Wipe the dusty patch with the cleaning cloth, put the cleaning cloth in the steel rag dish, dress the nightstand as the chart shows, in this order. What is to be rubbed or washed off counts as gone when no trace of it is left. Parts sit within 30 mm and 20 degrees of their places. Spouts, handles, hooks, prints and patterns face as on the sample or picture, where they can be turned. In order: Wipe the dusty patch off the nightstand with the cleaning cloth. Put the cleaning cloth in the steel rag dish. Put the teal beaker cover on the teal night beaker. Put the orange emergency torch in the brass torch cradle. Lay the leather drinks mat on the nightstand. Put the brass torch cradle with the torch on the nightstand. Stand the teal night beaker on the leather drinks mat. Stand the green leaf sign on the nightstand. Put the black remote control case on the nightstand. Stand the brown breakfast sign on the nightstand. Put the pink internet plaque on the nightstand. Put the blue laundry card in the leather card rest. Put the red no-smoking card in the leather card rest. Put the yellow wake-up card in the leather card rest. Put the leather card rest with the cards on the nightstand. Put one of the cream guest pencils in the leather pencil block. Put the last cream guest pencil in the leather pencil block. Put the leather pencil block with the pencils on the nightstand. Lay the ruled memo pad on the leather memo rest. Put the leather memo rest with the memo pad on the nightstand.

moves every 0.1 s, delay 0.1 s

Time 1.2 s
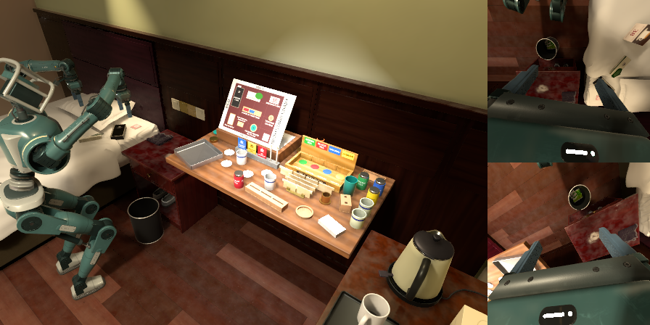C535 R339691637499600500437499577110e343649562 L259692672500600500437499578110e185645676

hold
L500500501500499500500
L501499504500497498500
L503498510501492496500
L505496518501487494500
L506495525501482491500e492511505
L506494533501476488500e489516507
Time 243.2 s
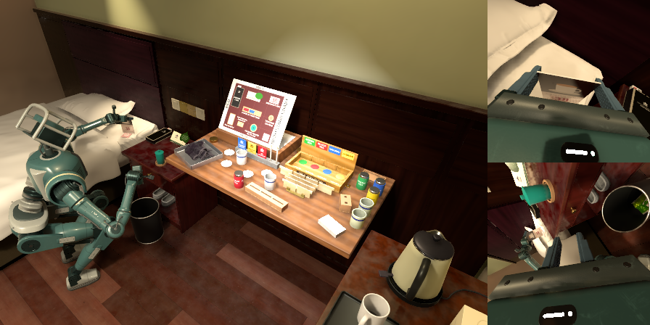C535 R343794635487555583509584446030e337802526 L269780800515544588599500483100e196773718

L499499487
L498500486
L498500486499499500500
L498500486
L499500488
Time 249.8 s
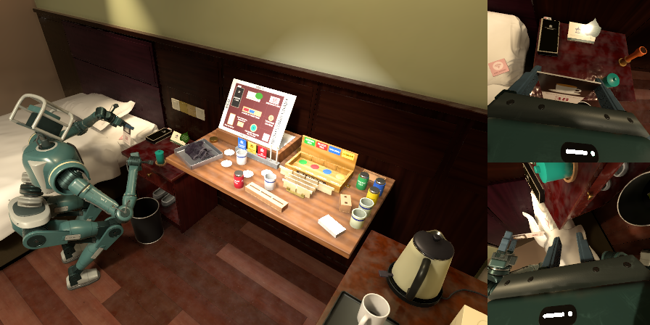C535 R335781650474555580517584448030e346789542 L306754719552568552571500429100e221758716

B500500504
B500500506
B500500507
B500500508
B500500509
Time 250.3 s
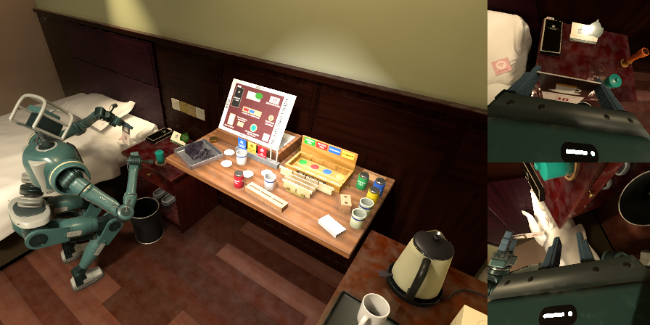C535 R334781652473555579518584448030e347789544 L303754720551568552572500431100e218758716

B500500510
B500500510
B500500511
B500500512
B500500513
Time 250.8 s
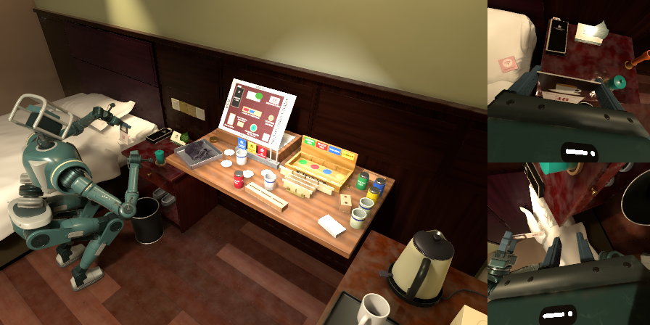C535 R331781656470555578520584449030e348789549 L298754723549568554575500433100e213758715

B500500514
B500500515
B500500515
B500500516
B500500516
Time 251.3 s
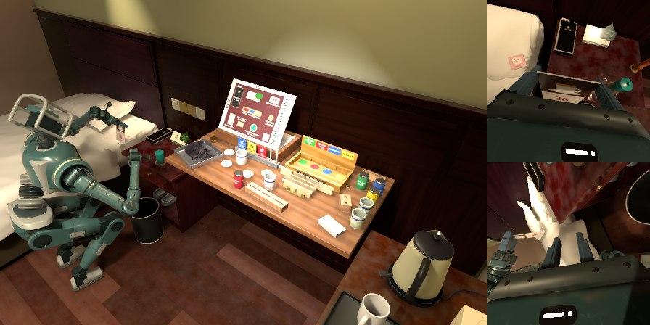C535 R327781661465555576523584450030e351789555 L291754726545568557578500438100e206758714

B500500517
B500500517
B500500518
B500500518
B500500518
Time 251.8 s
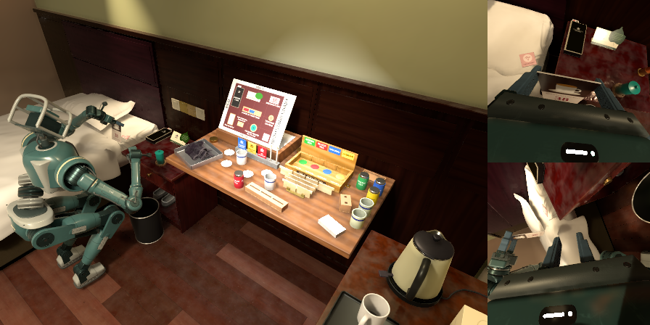C535 R322781667460555574526584452030e353789562 L282754729542568560582500443100e199758711

B500500518
B500500519
B500500519
B500500519
B500500518
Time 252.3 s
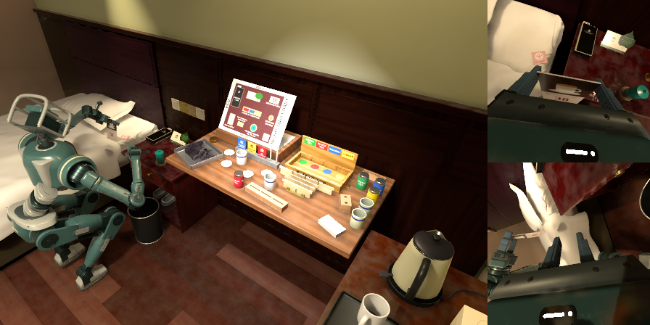C535 R317781673455555571529584454030e354789570 L272754732537568563586500449100e190758708

B500500518
B500500518
B500500518
B500500518
B500500517
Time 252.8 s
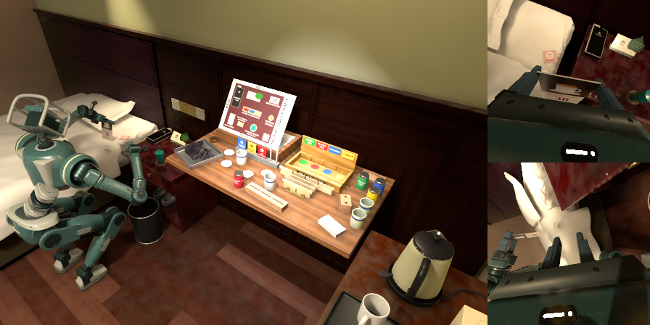C535 R312781677451555568532584456030e355789578 L263754734533568565589500454100e183758705

B500500517
B500500516
B500500516
B500500515
B500500515
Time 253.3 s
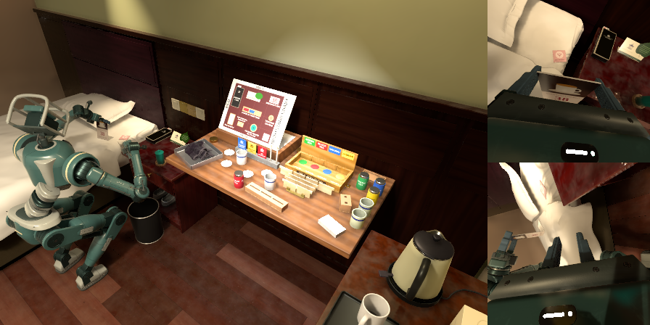C535 R306781682447555565535584458030e356789585 L254754735529568567592500460100e176758702

B500500514
B500500513
B500500512
B500500511
B500500511
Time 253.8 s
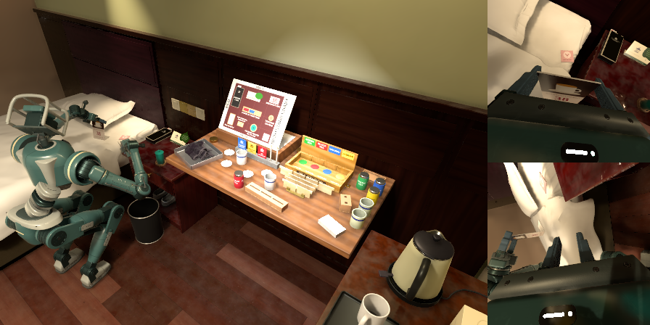C535 R301781685444555562537584460030e356789590 L247754736526568568593500464100e171758698

B500500510
B500500509
B500500508
B500500507
B500500505
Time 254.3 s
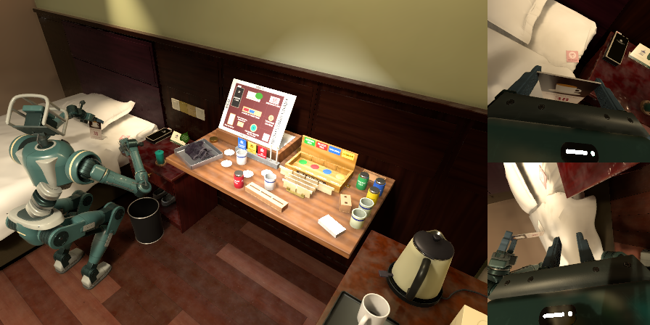C535 R298781687442555560538584461030e356789594 L242754736524568569595500468100e167758696

B500500504
B500500504
hold
B500500502
B500500503
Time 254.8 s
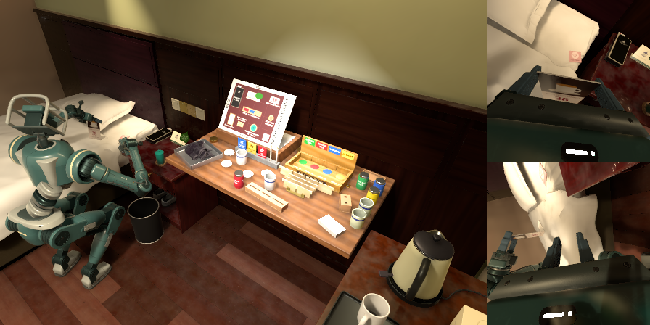C535 R297781688441555559539584461030e356789596 L241754736523568569595500469100e166758695

B500500515
B500500532
B500500547
B500500552
B500500545
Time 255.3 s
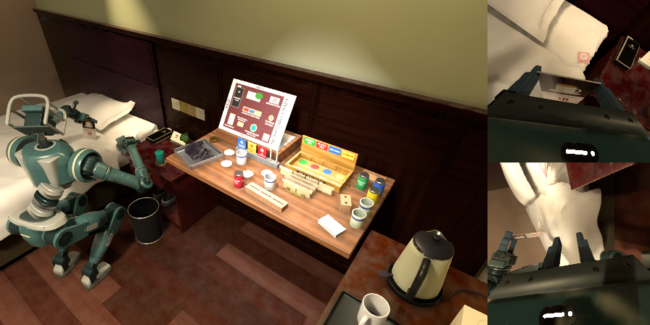C535 R287781693435555553542584465030e354789610 L226754735516568571598500478100e154758686

B500500529
hold
hold
hold
hold
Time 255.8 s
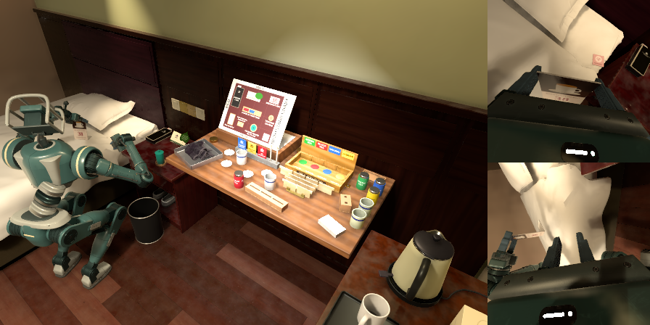C535 R280781696432555549545584468030e353789616 L216754734511568572599500485100e149758682

hold
R500502506500501500500 L504503504
R501504513500503500500 L509508509
R501506526500505500500 L518515517
R502509537500508500500 L526520524
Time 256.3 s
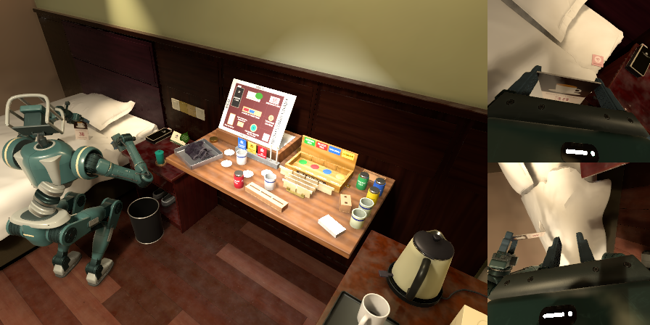C535 R280782700433555550544584467030e351790619 L218756737511569572599500485100e152760683

R503512546500510500500 L532526529
R503513551500511500500 L534528532
R503514554501511500500 L533527531
R503514554501512500500 L530523528
R503514553500512500500 L522517520
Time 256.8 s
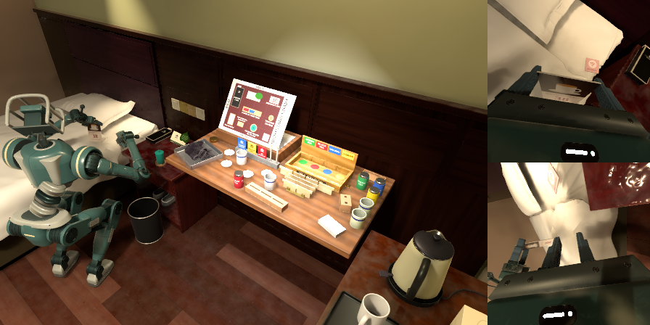C535 R281789726443555561537584460030e341791632 L235770752510569572599500486100e168764687

R504513553500512500500 L513511512501500499500
R504513553501512500500 L506505506
R504513552501511500500
R504512549500511500500
R503511543500510500500
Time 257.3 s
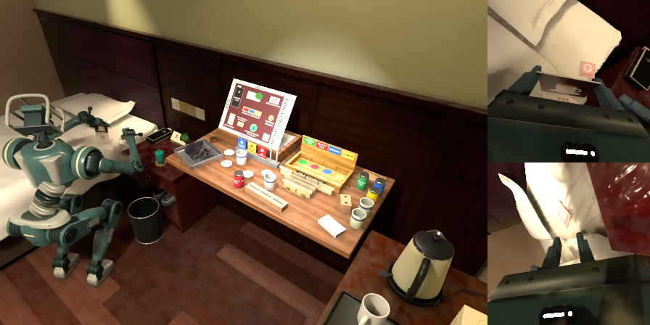C535 R283797755458555572527584453030e327787646 L240774757511568572599499485100e171764688

R502508531501507500500
R502505519501504500500
R502501509
R501500503500501500500
R500500500500501500500
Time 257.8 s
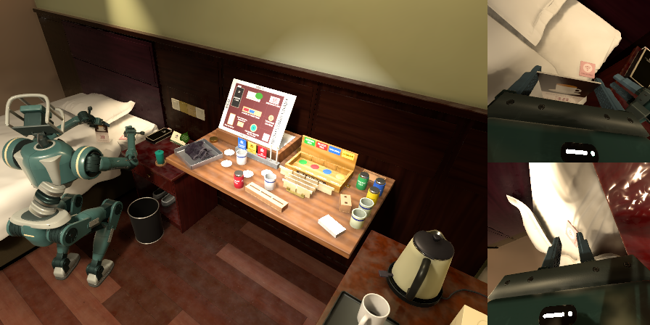C535 R284799765463554575524584451030e321784652 L240774757511568572599499485100e171764688

hold
hold
hold
R499505502 L501500506
R497511505 L502500514
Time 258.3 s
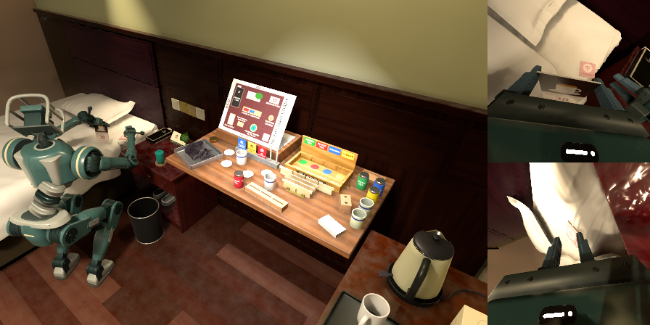C535 R283801765463554575524584451030e321784652 L240774759511568572599499486100e171764688

R494520509 L503501526500501500500
R493524512 L504502536
R493523513 L505502542500501501500
R494518512 L506502543
R495513510 L506502542501501500500
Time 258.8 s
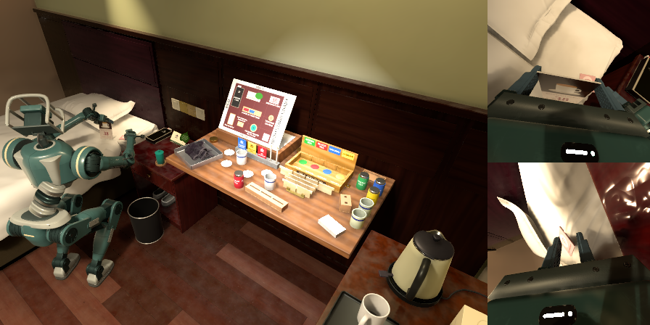C535 R280811771463554575524584451030e313782655 L242775777511569572599500484100e182759690

R497509507 L505503538
R499503504 L503507527501501500500
R500501501 L502511515
L501514507
L501514502
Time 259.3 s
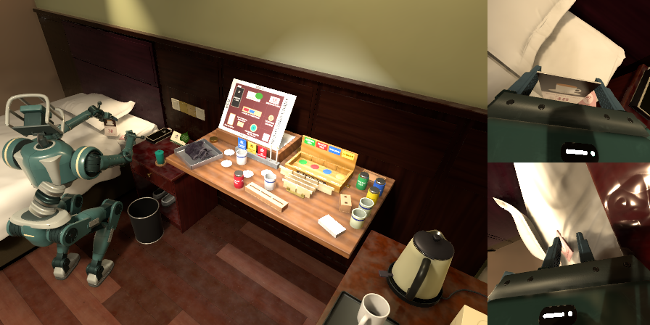C535 R279813773463554575524584451030e310780657 L244780789512568572599500483100e192755690

L501513500
L500513499
L499512499
hold
hold
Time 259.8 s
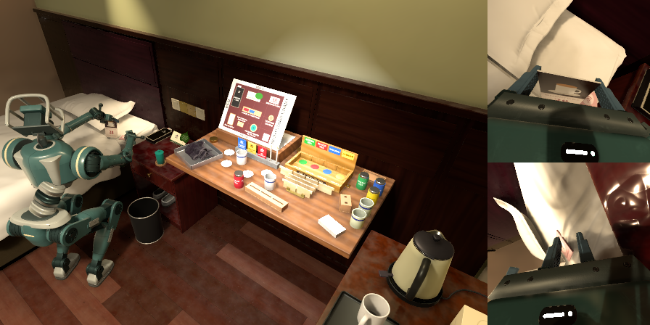C535 R279813773463554576524584451030e310780657 L245781789513567573598500482100e193757690

hold
L497507500
hold
L497505500
L497502500
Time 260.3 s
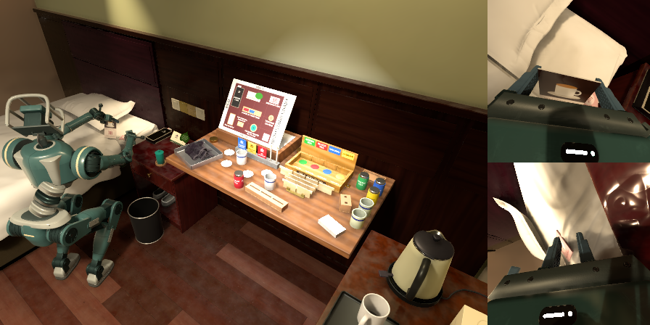C535 R279813773463554575524584451030e310781657 L245782789513567573598500483100e193757690

L499500500
L503500499
L507500498499500500500
L510500498
L510501498
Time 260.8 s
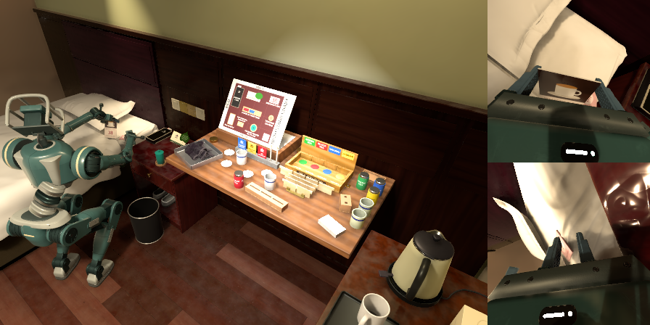C535 R279813773463554575524584451030e310781657 L247782789512568572599500483100e195756690

L511500498e507494500
L510500499e505493499
L510500499
L510501498
L511499498
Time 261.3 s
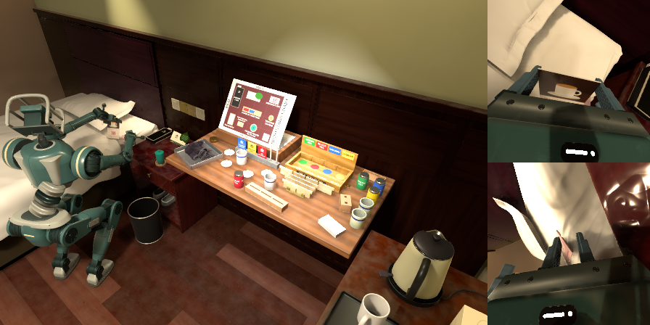C535 R279813773463554575524584451030e310780657 L252782788513568572599500483100e199753690

L510499499
L509499499
L506500499
hold
L499500500
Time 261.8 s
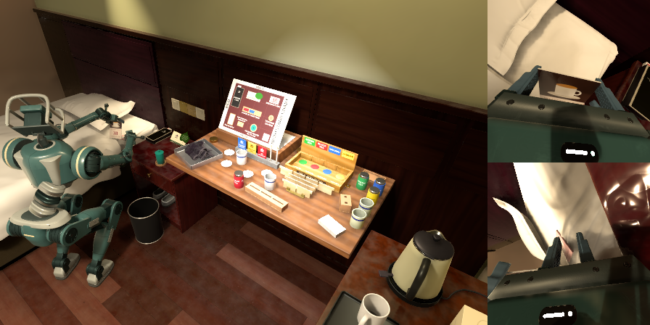C535 R279813773463554575524584451030e310780657 L256782787513568572599500483100e203752689

L496500500
L496500500
L498500500
hold
hold
L496496501
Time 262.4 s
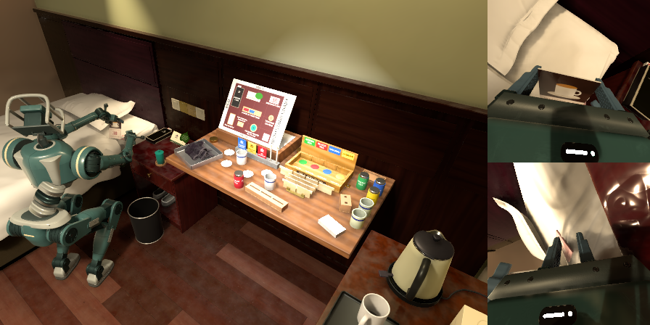C535 R279813773463554575524584451030e310780657 L255782787513568572599500483100e201753689

L492492502
L490491503502500500500
L491494504504499499500
L491497507507498499500
L490497509509498498500e484503502
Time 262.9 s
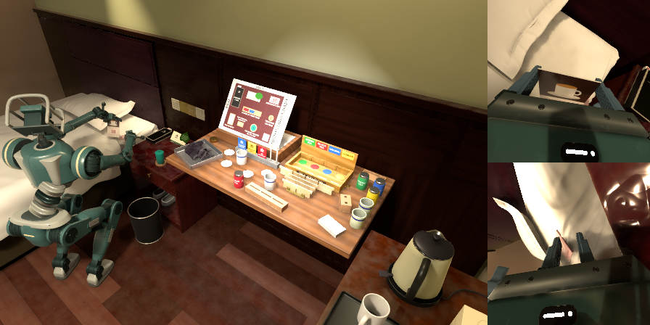C535 R279813773463554575524584451030e310780657 L250779790512563577599500485100e196753690

L490497509510498498500e484503502
L491498509510498498500e486502501
L495502506507499499500e491502500
L497505503e495500500
L498508501501500500500
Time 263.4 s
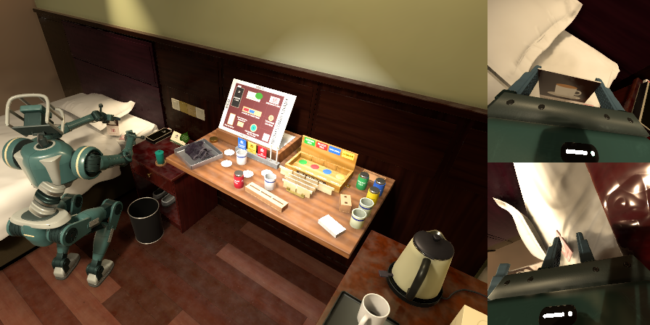C535 R279813773463554575524584451030e310781657 L247779793512553584599500487100e190754691

L499510501
L500511500
L500509500
hold
hold
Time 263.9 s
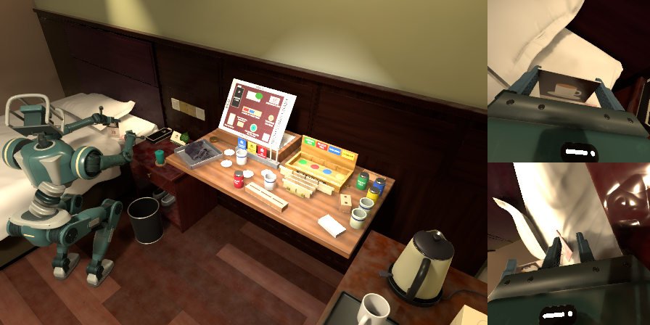C535 R279813773463554575524584451030e310780657 L246783793512552585599499487100e190756691

hold
L502501499
L504499499
L509499498
L511498498e509495500
L511499498e510494501
L511499499e510493500
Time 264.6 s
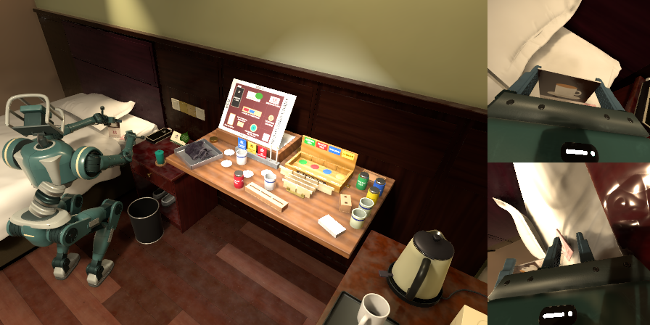C535 R279813773463554575524584451030e310780657 L250782792512552584599500487100e194754690

L511500499
L511499498
L511500498
L509499499
L506499499
